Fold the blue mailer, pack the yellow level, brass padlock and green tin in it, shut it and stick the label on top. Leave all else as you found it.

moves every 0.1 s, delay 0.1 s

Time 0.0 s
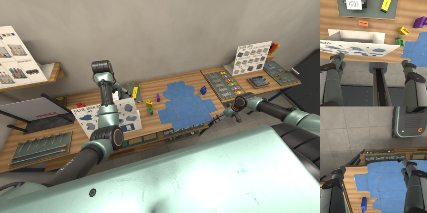C559 R619674332500600500403500474126t500425646i512574647m488574647e637573267 L440639352500600500597500526126t500575645i512426647m488426647e454606277

R499498498 L499499498
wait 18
B500497500
B501491500
B502481500
B503471500
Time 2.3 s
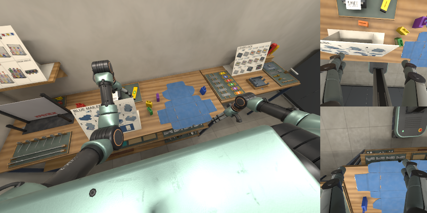C559 R620673333500600500403500474126t500425646i512574647m488574647e637573267 L441639352500600500597500526126t500575645i512426647m488426647e454606278

B504462499
B505453499
B506447499
B506441500
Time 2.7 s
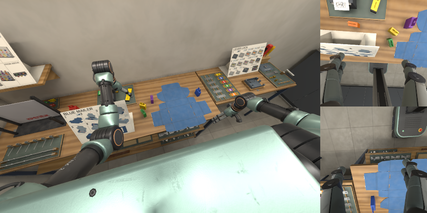C559 R620673333500600500403500474126t500425646i512574647m488574647e635573266 L441639352500600500597500526126t500575645i512426647m488426647e452606277

B507437499
R500499499 B507434499
B507431499
B507431499
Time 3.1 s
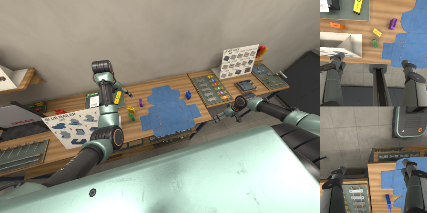C559 R620674333500600500403500474126t500425646i512574647m488574647e634573265 L440639352500600500597500526126t500575645i512426647m488426647e451606276

B507431499
B507435499
B507438499
B506442500
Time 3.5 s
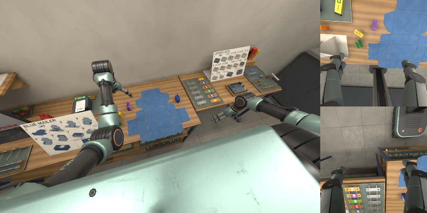C559 R619674332500600500403500474126t500425646i512574647m488574647e633574265 L440639352500600500597500526126t500575645i512426647m488426647e450606276

B505449500
B505456499
L499499498 B504466499
B503474500
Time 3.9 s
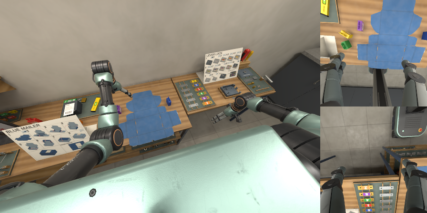C559 R619674332500600500403500474126t500425646i512574647m488574647e633573265 L439639352500600500597500526126t500575645i512426647m488426647e450606276

B501484500
B501492500
hold
hold
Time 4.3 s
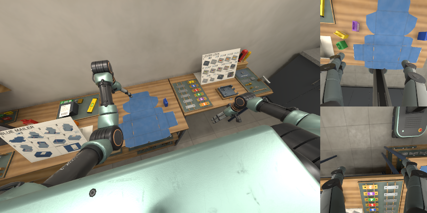C559 R619674332500600500403500474126t500425646i512574647m488574647e636573266 L439639352500600500597500526126t500575645i512426647m488426647e452606277

hold
hold
hold
R501501499 L501500499
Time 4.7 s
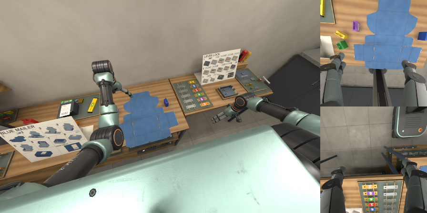C559 R620674333500600500403500474126t500425646i512574647m488574647e637574267 L440639352500600500597500526126t500575645i512426647m488426647e454606278

R499504498e499508500 L499505498e499506501
R498511498e500514500 L497513498e499514501
R498518498e499522500 L497520498e499520501
R499525499e497532497 L499525499e500522500
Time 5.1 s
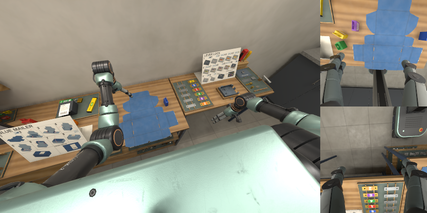C559 R619674333500600500403500474126t500425646i512574647m488574647e636573267 L440639352500600500597500526126t500575645i512426647m488426647e454605278

R500526499e496534496 L500526499e500522500
R500522499e498527498 L500523499e500521500
R500519498e500522500 L500520498e500520501
R499519498e499523500 L499520498e500521501
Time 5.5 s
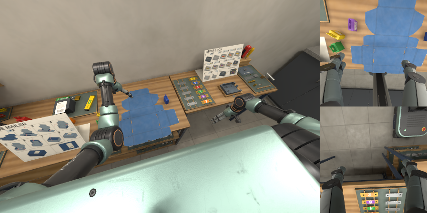C559 R619676332500600500403500474126t500425646i512574647m488574647e635576265 L440641352500600500597500526126t500575645i512426647m488426647e454605277

R499518499e499522500 L499519498e500520501
R499519499e499523500 L499520498e500520501
R500519499e499522500 L499519499e500520501
R500520498e499523500 L499520499e500520501
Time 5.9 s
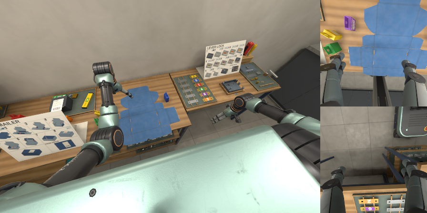C559 R619676333500600500403500474126t500425646i512574647m488574647e636576265 L440641352500600500597500526126t500575645i512426647m488426647e454605277

R499516499e501517502 L499517499e500519502
R499510499e504507505 L499511499e500516503
hold
hold
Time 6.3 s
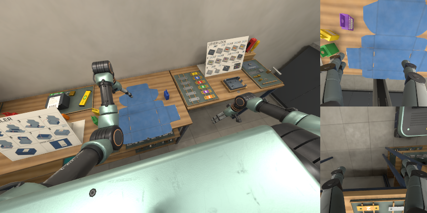C559 R619674333500600500403500474126t500425646i512574647m488574647e636574266 L440639352500600500597500526126t500575645i512426647m488426647e454605277

L500498498
hold
hold
R490499498500500501500t500501500i500499500m500499500 L498504494501509498500t500499500i500501500m500501500
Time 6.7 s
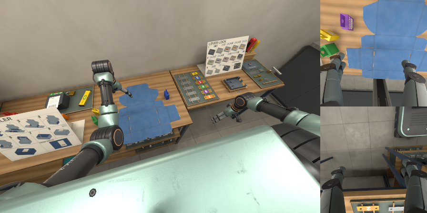C559 R619674333500600500403500474126t500425646i512574647m488574647e637573267 L440639352500600500597500526126t500575645i512426647m488426647e454606278

R479498497499500502500t500507503i500495502m500495502 L497508488503518496500t500493503i500506502m500506502
R469498496498500502500t500503500i500497500m500497500 L496511483504524495500t500497500i500503500m500503500
R466498495498500502500t500504501i500497501m500497501 L497511481504527495500t500494502i500505502m500505502
R464499495499499503500t500515503i500488503m500488503 L497512479504530495500t500483504i500513504m500513504
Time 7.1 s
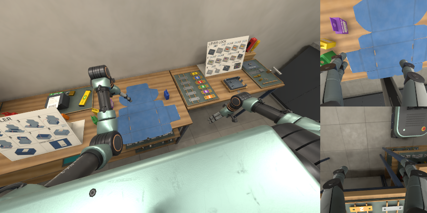C559 R610674332497600498404497474123t500429647i512570648m488570648e635579265 L439642347506600503600494499124t500571647i512430647m488430647e453610273

R465499495499499503500t500502499i500497499m500497499 L497512480505530496500t500498499i500503499m500503499
R464499495498500503500t500499498i500500498m500500498 L498512480505530496500i500504498m500504498
R465498496498500503500t500500497i500499497m500499497 L499512481505529496500t500502496i500503497m500503497
R465498496499500504500t500503500i500499500m500499500 L499512481505529497500t500497500i500499500m500499500
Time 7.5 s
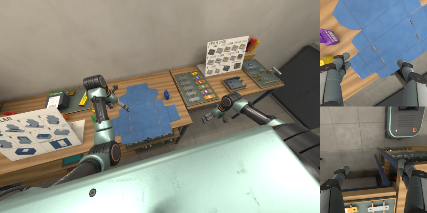C559 R595673330493600495404492473115t500434647i512565647m488565647e629591262 L439648339514599506590490457112t500566647i512437648m488437648e450616264

R465498495499500504500t500513502i500490502m500490502 L499512481505529498500t500485501i500508501m500508501
R465498495499500503500t500503500i500496500m500496500 L499512480506529499500t500496499i500503499m500503499
R466499495499500503500t500505499i500494499m500494499 L500512480506529499500t500495499i500505499m500505499
R465499495500500504500t500500499i500501499m500501499 L500512480506529499500t500502499
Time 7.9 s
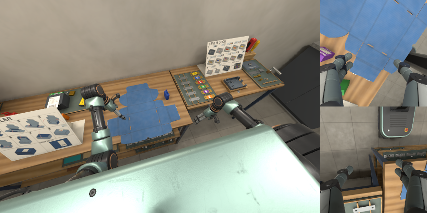C559 R581673329488599494404487473099t500442647i512558648m488558648e620602260 L439653332519598507563493423097t500557646i512443647m488443647e448620256

R465498495500500504500t500511501i500492501m500492501 L500512481506529499500t500496499i500503499m500503499
R465498495500500504500t500501499i500496499m500496499 L500512480506529500500t500499500i500504500m500504500
R466499495500500504500t500504499i500493499m500493499 L500512481506528501500t500494500i500504500m500504500
R466499495500500504500t500498499i500501499m500501499 L500512481507529501500t500497500i500505500m500505500
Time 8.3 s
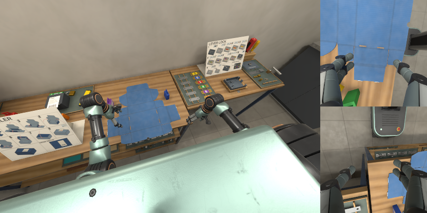C559 R566673327482598494405481474088t500447646i512553647m488553647e609612258 L440658324522597507525501403092t500555646i512446647m488446647e447624247

R467499494500500503500t500511500i500492501m500492501 L501512481507529500500t500494500i500508500m500508500
R466499495500500503500t500503499i500495500m500495500 L501513480507529501500t500492499i500505500m500505500
R466499495500501503500t500509495i500492498m500492498 L501513480507529501500t500491497i500505500m500505500
R467500495500501503500t500501499i500498500m500498500 L501513480507528501500t500493495i500505498m500505498
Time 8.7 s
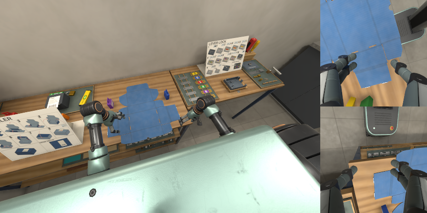C559 R552673325478597494406477474077t500453646i512547647m488547647e595620255 L440664316524597507484511402077t500547645i512453647m488453647e447626239

R467500495500500503500t500511500i500491500m500491500 L501513481507529501500t500494493i500505497m500505497
R468501495499500503500t500501500i500494493m500494493 L501513481508529501500t500495493i500506493m500506493
R470502495t500504493i500495493m500495493 L501512483508528501500t500496493i500505493m500505493
R471503496500500502500i500499493m500499493 L502513483508529501500t500497496i500504493m500504493
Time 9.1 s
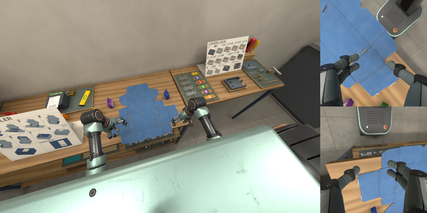C559 R538673324474596493407473475061t500459644i512538643m488538643e580625253 L441670309525596507446521419061t500538637i512461642m488461642e447627230

R472504496500500502500t500503493i500498493m500498493 L502514484508529501500i500504494m500504494
R474507496t500503495i500497494m500497494 L502515485508529501500t500499499
R478509496 L501515488508528501500
R483511497t500502498 L500514490507526501500t500498501i500501499m500501499
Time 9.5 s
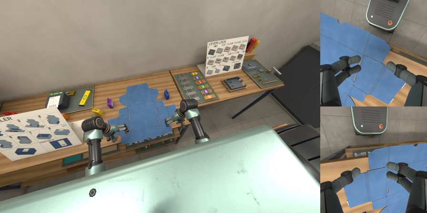C559 R527676322472596493408471475054t500463635i512535634m488535634e565627250 L442676303527596508417527451053t500536634i512466635m488466635e446627222

R489511498t500503501i500497499m500497499 L501512493506521500500t500495502i500506498m500506498
R494507499t500506502i500494499m500494499 L501506496504512500500t500500499i500500499m500500499
Rt500500498i500501500m500501500 Li500498500m500498500
Rt500498498
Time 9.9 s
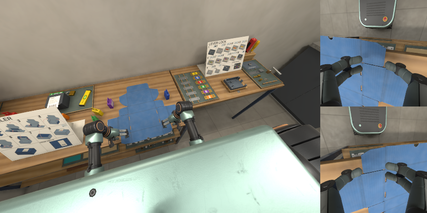C559 R522680322472596493408471475047t500468635i512531633m488531633e559627249 L442680300528596508408529475048t500534634i512468633m488468633e446627219

Rt500497498i500503501m500503501 L501499499500500500500
hold
L500500500
hold
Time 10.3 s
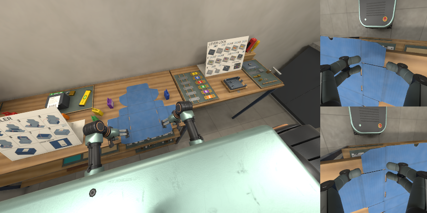C559 R522680322472596493408471475053t500465633i512534634m488534634e559627249 L442680300528596507408529475053t500535633i512466634m488466634e445627219

hold
R501499498
hold
hold
hold
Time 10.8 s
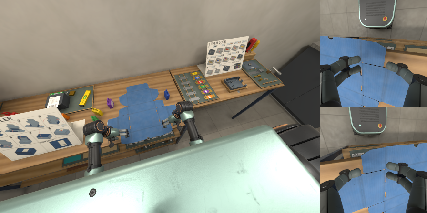C559 R522680322472596493408471475053t500465633i512534634m488534634e559627249 L442680300529596507408529475053t500535633i512466634m488466634e445627219

R499505500 L501509500
R498510501499501500500 L502518501
R497513501 L502516501
R497512501 L501510500
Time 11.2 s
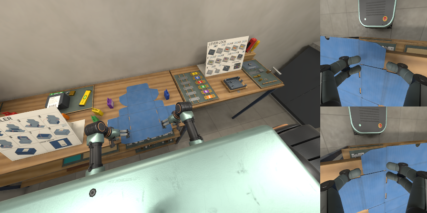C559 R522682322472596492408471475053t500465633i512534634m488534634e558627249 L442684301529596507408530475053t500535633i512466634m488466634e446627220

R498510501 L501506500
R500507500 L501505499
R501506499 L500503499
R501506499
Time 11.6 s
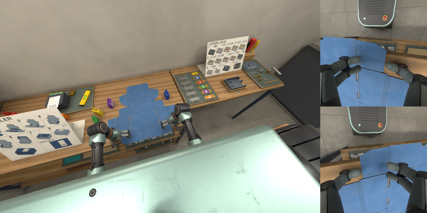C559 R521686322472596492407471476053t500465633i512534634m488534634e558627250 L442687301528596508408529475052t500535632i512466634m488466634e446627220

L501502499500500500500
Rt500499500
R499502499 Lt500502502
Rt500498501
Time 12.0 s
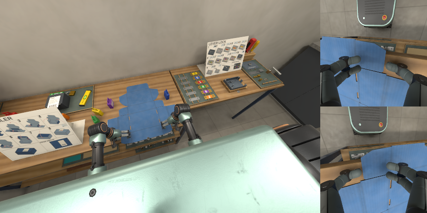C559 R521688323472596492407471476051t500466631i512534634m488534634e558627251 L442688301527596508407528475051t500534632i512466634m488466634e447627220

R499501499t500497503 Lt500503502
R497500498 L503501500t500503502
R495500498t500497503 L506501500
R493500498 L507500501t500503502
R494501498t500498502 L507500500
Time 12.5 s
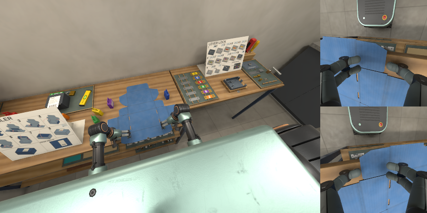C559 R521687323473596493407472476053t500464632i512534634m488534634e557627250 L443687302527596508407528475053t500536632i512466634m488466634e448627221

R496501498
R497501498 L503501499t500500501
R498498498t500500501 L502498499t500499501
R498495498t500501501 L502495499t500498501
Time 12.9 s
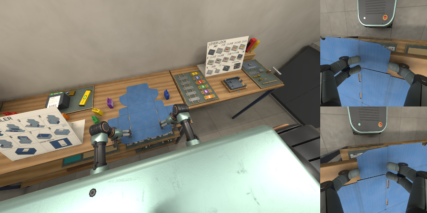C559 R519687322473596493407472476055t500462633i512534634m488534634e555627250 L444687302527596508407528475055t500538633i512466634m488466634e449627221

R498491498500500502500t500502500 L502491499
R498487498500500502500 L503487499501500498500t500496499
R497484498499500504500t500504499 L504484500501500496500
R495482498498500506500t500505499 L505482500502500494500t500495498
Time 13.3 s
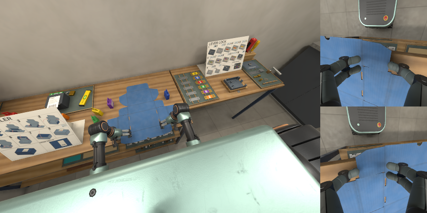C559 R519684322471596492408470476057t500461635i512534634m488534634e555627249 L445684301528596508408529475056t500539635i512466634m488466634e449627220

R493481498498500508500t500507498 L508481502502500492500t500494498
R490479497498500510500t500508497 L511480502503500490500t500493498
R485479495497500513500t500509497 L516479503503500488500t500492498
R480480494496500515500t500510498 L520479505504500486500t500491498
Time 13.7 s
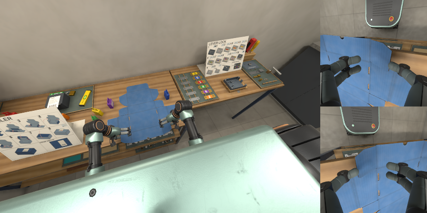C559 R517676321463592490411461477057t500460634i512534634m488534634e558627250 L447676302537592510411539476057t500540633i512466634m488466634e445627220

R476484493495499516500t500509499 L524484506504500484500t500492499
R475488493495500516500 L525489506504500483500t500495501
R474494493496500516500t500500502 L526494506504500483500t500499502
R475500493496500516500t500498502 L525500506504500484500t500502503
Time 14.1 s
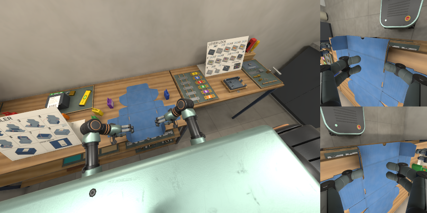C559 R507668319445582485421443479046t500471630i512534634m488534634e560627251 L456668305555582515421557479047t500529630i512466634m488466634e443627219

R478510493496500516500t500496503 L523510505505500484500t500504502
R482520494496500515500t500495502 L519520504505500485500t500505502
R485525495496500514500t500495501 L516525503504500486500t500505501
R487523496497500513500t500496501 L513523503503500488500t500504501
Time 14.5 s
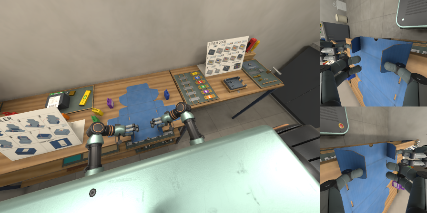C559 R498672316428567480435426483049t500468633i512534634m488534634e560627251 L466672307572567520435574483049t500532633i512466634m488466634e444627219

R492515497498500508500t500496501 L508515502502500492500t500504501
R499504498501500503500 L502504499502500498500
R506494499506501499500t500497500 L496494496504500504500t500503500
R512487500511501496500t500500497i500498497m500498497 L490487494507499509500t500499497i500502497m500502497
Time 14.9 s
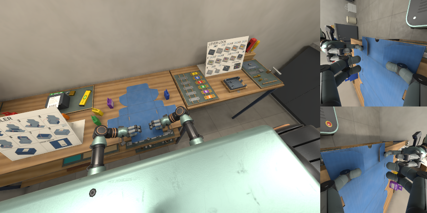C559 R494678315421558479444418485052t500465633i512534634m488534634e561627253 L469678308579558522444582485052t500535633i512466634m488466634e444627221

R516486500514501493500t500503498i500498499m500498499 L486486492509499513500t500497498i500502499m500502499
R516490500515501492500t500508497i500495499m500495499 L486490491510499514500t500492497i500505499m500505499
R515496500515502494500t500514496i500490498m500490498 L488496493510499513500t500487495i500510498m500510498
R512500500514502496500t500515495i500488497m500488497 L490500495510498510500t500486495i500511497m500511497
